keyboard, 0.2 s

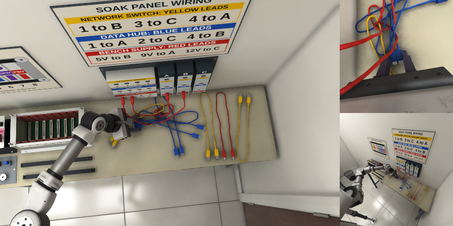R -130 1172 253, 56 82 14, 24 0 -97, 31. Base. Camera 1189, 0 97 25, 100 0 0

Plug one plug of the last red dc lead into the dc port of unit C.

> a2 r4 s7 q2 x2
